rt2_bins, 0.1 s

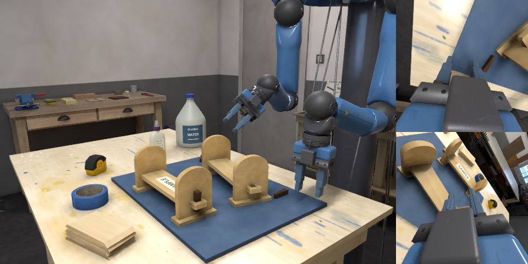R 512 -62 196, 87 14 -47, 48 -49 73, 34. L 476 207 59, 7 -3 -100, 24 -97 4, 44. Base. Camera 1161 676 412, -56 -80 -24, -82 58 -2

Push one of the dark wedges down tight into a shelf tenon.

0 128 128 128 128 128 128 160 131 117 128 124 116 123 134 128 128 128
